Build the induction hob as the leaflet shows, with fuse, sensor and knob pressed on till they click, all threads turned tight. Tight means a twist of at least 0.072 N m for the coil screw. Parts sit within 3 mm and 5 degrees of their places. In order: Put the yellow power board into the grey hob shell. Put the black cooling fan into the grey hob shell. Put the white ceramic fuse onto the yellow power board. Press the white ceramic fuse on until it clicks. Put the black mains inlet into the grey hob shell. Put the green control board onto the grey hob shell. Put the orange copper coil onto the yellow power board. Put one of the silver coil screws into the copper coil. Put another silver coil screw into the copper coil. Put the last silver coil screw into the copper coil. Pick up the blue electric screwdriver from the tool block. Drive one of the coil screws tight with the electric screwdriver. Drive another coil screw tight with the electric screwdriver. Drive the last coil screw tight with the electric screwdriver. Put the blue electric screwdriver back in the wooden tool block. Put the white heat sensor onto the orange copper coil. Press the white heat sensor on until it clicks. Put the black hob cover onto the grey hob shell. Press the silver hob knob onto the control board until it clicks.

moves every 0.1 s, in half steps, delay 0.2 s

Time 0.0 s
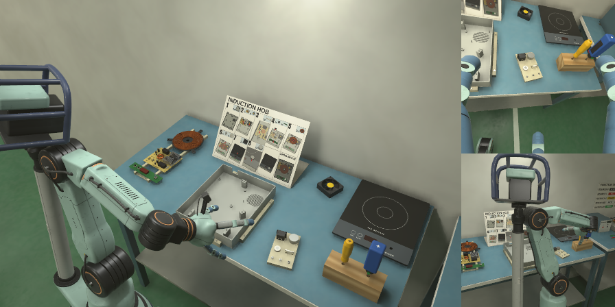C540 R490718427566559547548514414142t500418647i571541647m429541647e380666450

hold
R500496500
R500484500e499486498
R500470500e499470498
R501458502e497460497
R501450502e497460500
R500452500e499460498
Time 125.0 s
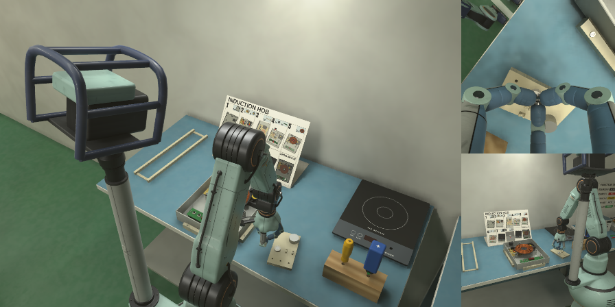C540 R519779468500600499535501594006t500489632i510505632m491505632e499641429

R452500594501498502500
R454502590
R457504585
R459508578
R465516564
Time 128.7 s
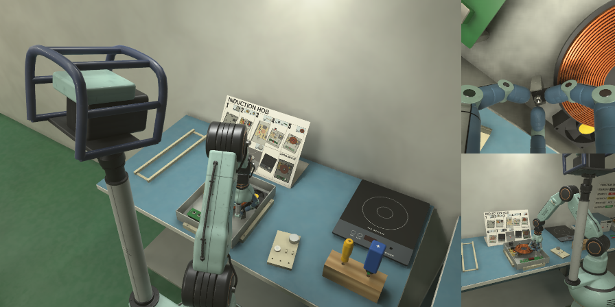C540 R501787504499600499533501594021t500481632i516508632m484509632e492656451

R500460500i499500500
R500452500i499499500
R500468500
hold
hold
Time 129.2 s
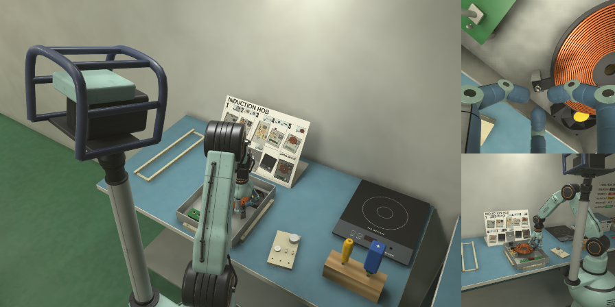C540 R501778504499600499533501594022t500481632i517510632m484509632e491651446

hold
Rt500500501
Rt500493506i506503506m493504506
Rt500476514i523513515m477513515
Rt500454515i539522516m461522516
Rt500453508i545526507m455526507
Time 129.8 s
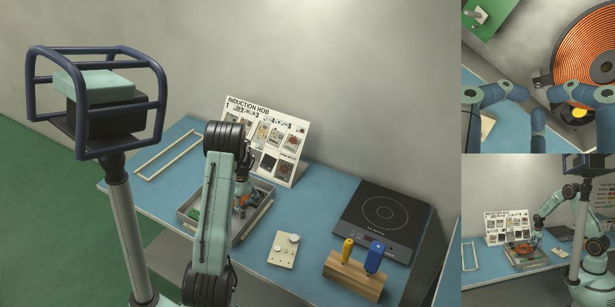C540 R501778504499600499533501594031t500476637i520512636m480512636e491651446

Rt500465499
Rt500481497i517510497m483510497
Ri506504498m494504498
hold
hold
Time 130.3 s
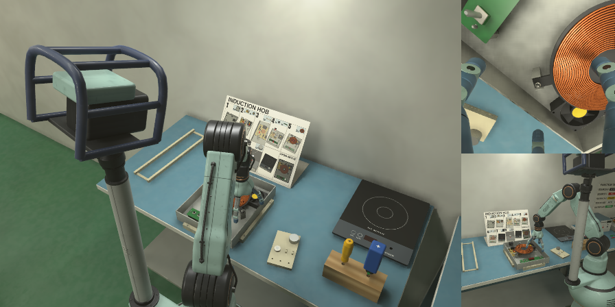C540 R501778504499600499533501594142t500420647i570540647m430540647e491651446

R500488500502500499500t500506500i495497499m504497499
R500474500504500499500t500513500i490494500m510494500
R500450500507498499500i491495500m509494500
R500430497509496498500t500509500i491495500m509495500
R500408497510494497500t500506500i491495500m509495500
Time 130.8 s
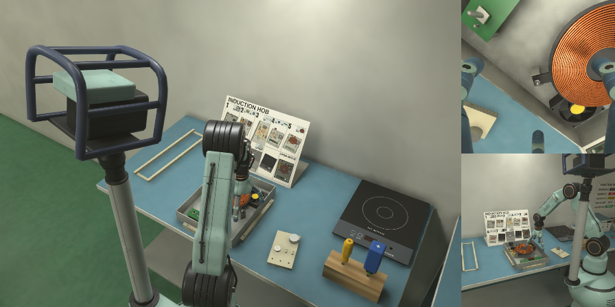C540 R501775504500600501533499594134t500425647i565537647m435537647e491649444

R500398497511492498500t500505500i491495500m509495500
R506394495513492497500t500505500i491495500m509495500
R514400488516490494500t500506500i491495500m509495500
R526412478522486492500t500507500i491495500m510495500
R538428467525480489500t500508500i491494500m510495500
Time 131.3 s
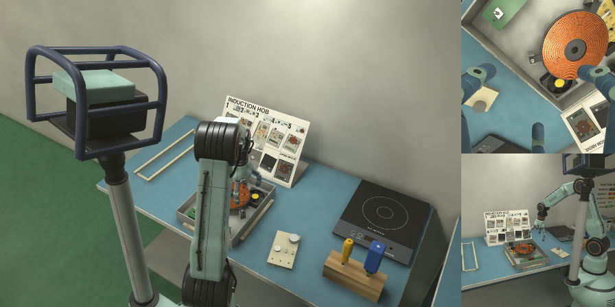C540 R502751504502599512527488595104t500437647i551530647m449529647e487638427

R549448458521476485500t500508500i492495500m504498500
R557466453516474481500t500508500i496497500m504497500
R563482451506472479500t500508500i497498500m503498500
R568492450499470480500t500499499i497498499
R569496448493468480500t500501499i495497499m506496499
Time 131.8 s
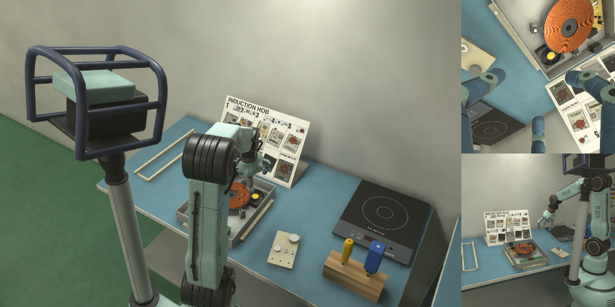C540 R515733493510594533503467594078t500450647i539522647m460523647e484630401

R569500446489468481500t500505500i499500500m501499500
R569500446486470481500t500504500i497499500m503498499
R569502448487470482500t500504500i502501500m498501500
R571500447487468482500i502501500
R572500446486468481500
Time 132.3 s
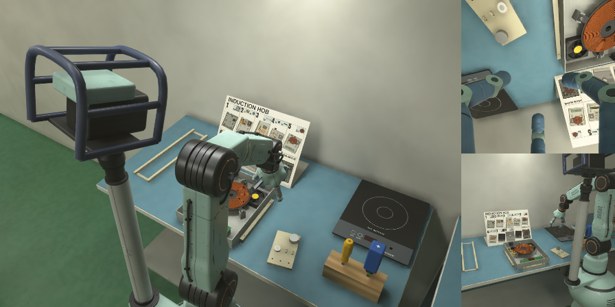C540 R533732479517594530470476592068t500455647i535520647m465520646e483629396

R569500446486470481500
R569500446486470483500
R572500446486468483500
R572502446484468482500
R571502447484470482500
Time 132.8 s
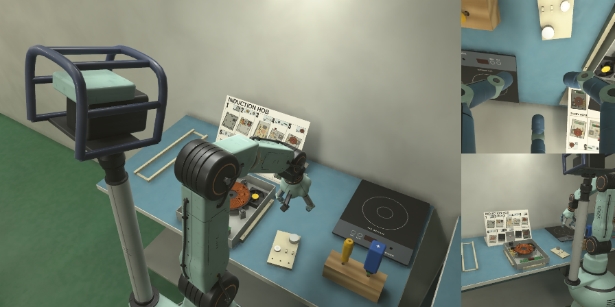C540 R552732464522594525441493580070t500457646i537521646m463521647e484629395

R571500447484470482500
R571500447483468483500
R571502447483470483500
R572502446484470485500
R571502447481470487500
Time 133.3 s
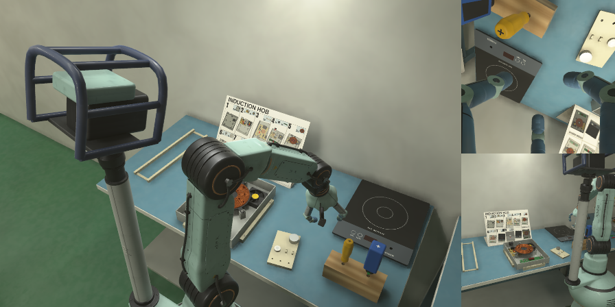C540 R569732450529593521422511561070t500457646i537521646m463521647e487629397

R569500448478470493500
R566502451477470501500
R560502456479474510500
R554502461480476517500
R548504467481478524500
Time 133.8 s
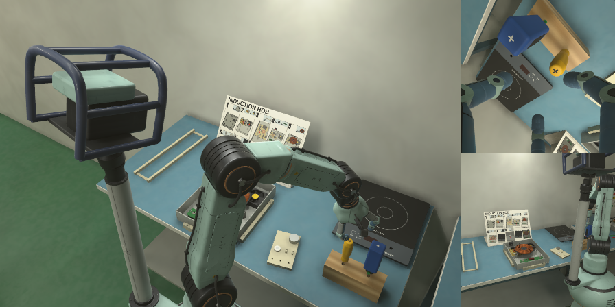C540 R587732436530594514409524533070t500457646i537521646m463521647e497631399

R542508472482482528500
R537514476485484529500
R531520481488486526500
R516514488493492517500
R505506496
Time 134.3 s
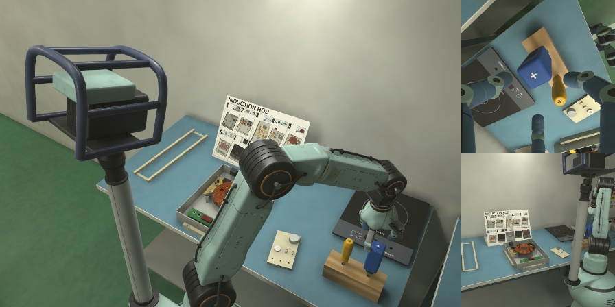C540 R599734427506600503401506511070t500457646i537521646m463521647e517639403

hold
hold
R503506503
R504516502
R503530503
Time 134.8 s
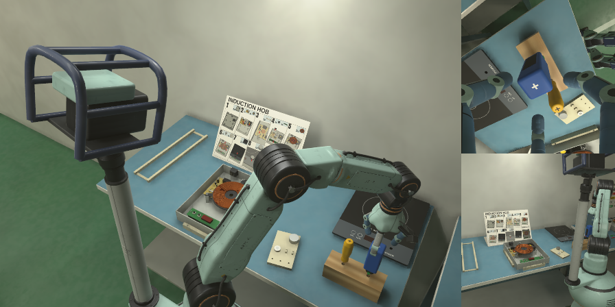C540 R600736425499600500400499508070t500457646i537521646m463521647e523642404

R501540502500500497500
R500548500
R500552500
R500556500
R500558500
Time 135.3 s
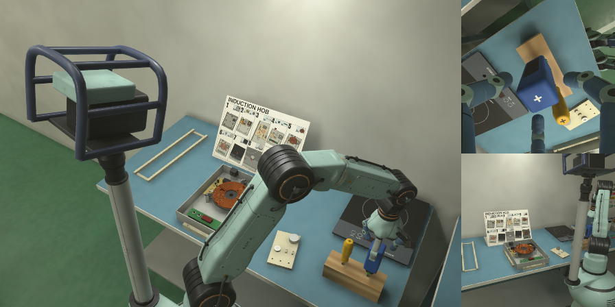C540 R601745426500600500400500508070t500457646i537521646m463521647e525644405

R500558500
R500554500
R500534500
hold
hold
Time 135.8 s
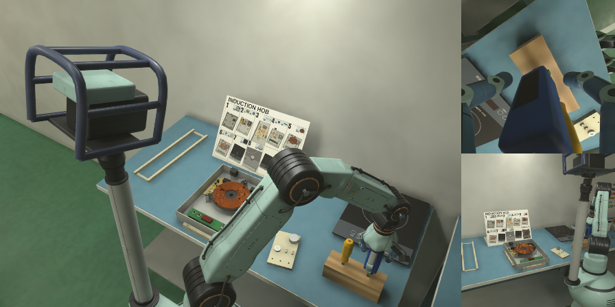C540 R601761425499600500400499508070t500457646i537521646m463521647e532649408

Rt500505500i496498500m504498500
hold
Rt500505500i496498500m504498500
Rt500505500i496498500m504498500
Rt500505500i496497500m504498500
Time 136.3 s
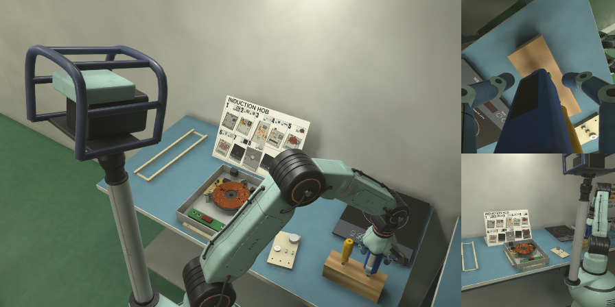C540 R601761426500600500400500508064t500460647i535520647m465520647e532649408

Rt500505500i496497500m504497500
Rt500505500i496497500m504497500
Rt500505500i496498500m504497500
Rt500505500i496498500m501500500
Rt500499500i496498500
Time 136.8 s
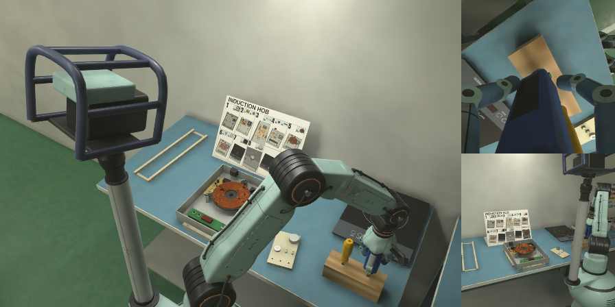C540 R601761426500600500400500508049t500468647i529516647m471517647e532649408

Ri496498500
Rt500501500i499500500
Rt500510498i492495497m510494497
Rt500517494i483491492m519489492
R500498500t500520492i477487488m524486489
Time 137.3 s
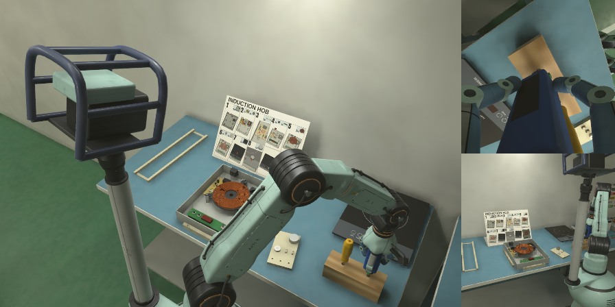C540 R601761425500600500400500508047t500468647i525514647m471517647e532649408

R500486500m523485489
R500470500i479488489
R500456500
R500448500
R500444500
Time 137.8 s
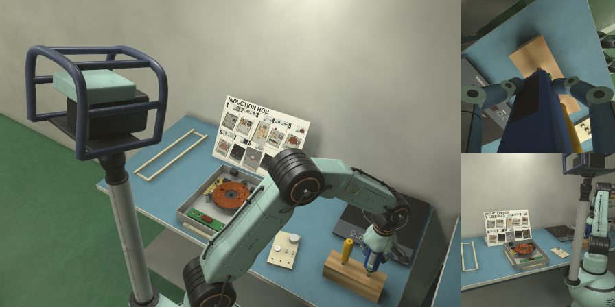C540 R601759426500600500400500508041t500472646i522513646m473517646e531648407

R500442500
R500444500
R500448500
R500468500
R499488498
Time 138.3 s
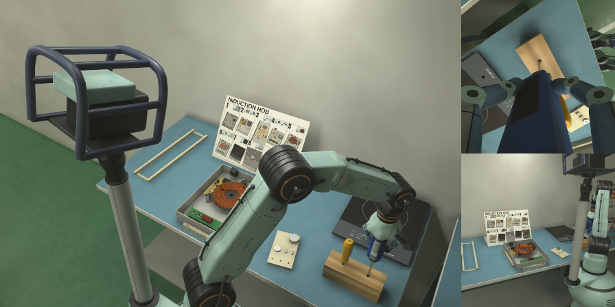C540 R601744426500600500400500508041t500472646i522513646m473517646e525643405

R500498500
hold
R500498503
R498498510500504500500
R494498521500508500500
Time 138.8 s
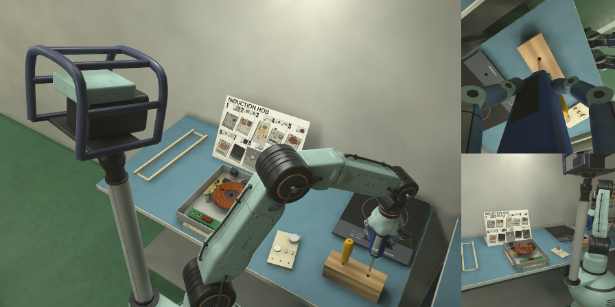C540 R601740426500600500400500508041t500472646i522513646m473517646e524643405

R488500544500512500500
R484500567500518500500
R480500584500524500500
R476500595501528502500
R475500600501528502500
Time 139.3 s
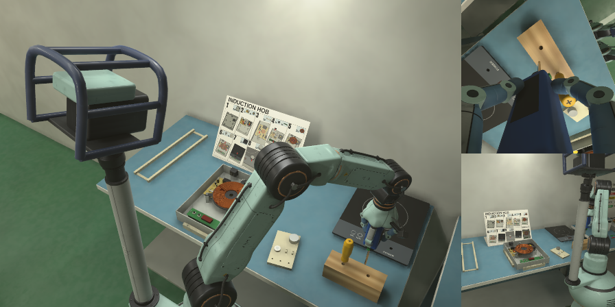C540 R599740435500600500401500517041t500472646i522513646m473517646e523643408

R474502602501528502500i480489490m522484489
R470500600502530499500
R463500595502530499500
R453500593503528500500
R447502588503528500500
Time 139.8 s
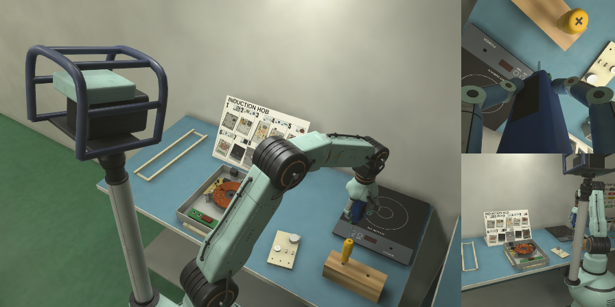C540 R593741461500600500409500542041t500472646i522513646m473516646e523647419

R441502582500528500500
R433500579500530500500
R426500574503530500500
R421500568503528500500
R419500565501528502500
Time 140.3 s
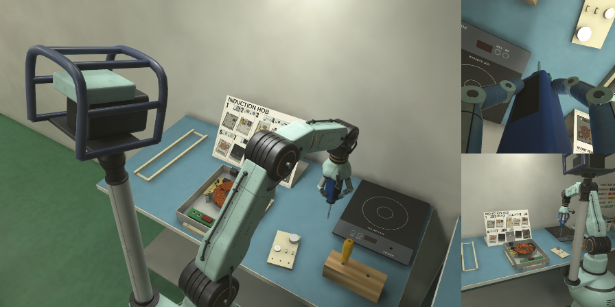C540 R576742487500600499426501568041t500472646i522513646m473516646e517649431

R419500565501530502500
R420500566501530502500
R421500565502528499500
R420502566502528499500
R419502565501528502500
